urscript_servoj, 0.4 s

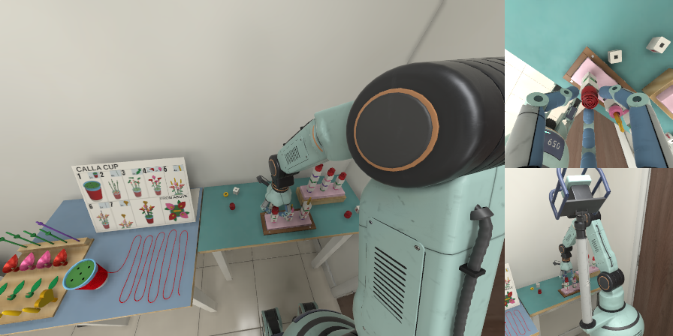R joints -9 17 121 -2 34 91, 387 60 923, 0 0 -100, 17 -99 0, 35, tips 0 -26 146, 22 13 146, -22 12 146. Torso joints 272. Base. Camera 53 199 1523, 69 -9 -72, -13 -99 0
servoj([-0.1493, 0.2987, 2.1113, -0.0413, 0.5927, 1.5832])
rq_move(191)
set_thumb([0.000, -0.026, 0.146])
set_index([0.022, 0.013, 0.146])
set_middle([-0.022, 0.012, 0.146])
set_torso([0.272])
set_base([0.000, 0.000, 0.0000])

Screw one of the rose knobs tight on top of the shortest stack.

servoj([-0.1476, 0.3025, 2.1090, -0.0448, 0.5947, 0.7229])
set_index([0.023, 0.013, 0.146])
set_base([0.000, 0.000, -0.0001])
